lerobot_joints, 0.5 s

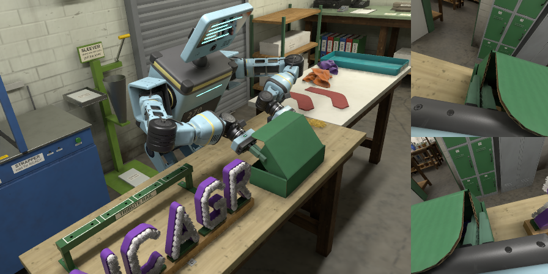R joints 123 39 -107 129 -162 85 104, 560 -141 136, 90 0 -43, -2 -100 -3, 2. L joints 122 40 -107 130 -162 86 105, 556 149 133, 90 3 -44, 5 -100 4, 2. Torso joints 380. Base. Camera 1174 -1063 829, -62 63 -47, 74 67 -7
{"right_j1.pos": 122.5, "right_j2.pos": 38.8, "right_j3.pos": -107.0, "right_j4.pos": 129.1, "right_j5.pos": -162.1, "right_j6.pos": 85.2, "right_j7.pos": 104.3, "right_grip.pos": 2, "left_j1.pos": 122.4, "left_j2.pos": 39.6, "left_j3.pos": -107.3, "left_j4.pos": 129.9, "left_j5.pos": -162.0, "left_j6.pos": 86.4, "left_j7.pos": 105.5, "left_grip.pos": 2, "t1.pos": 380.3, "forward.pos": 0.0, "left.pos": 0.0, "turn_left.pos": 0.0}

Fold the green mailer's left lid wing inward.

{"right_j1.pos": 122.5, "right_j2.pos": 38.8, "right_j3.pos": -106.9, "right_j4.pos": 129.0, "right_j5.pos": -161.8, "right_j6.pos": 85.0, "right_j7.pos": 104.1, "right_grip.pos": 20, "left_j1.pos": 122.3, "left_j2.pos": 39.8, "left_j3.pos": -107.5, "left_j4.pos": 129.8, "left_j5.pos": -161.8, "left_j6.pos": 85.5, "left_j7.pos": 105.2, "left_grip.pos": 0, "t1.pos": 380.2, "forward.pos": 0.0, "left.pos": -0.2, "turn_left.pos": 0.0}
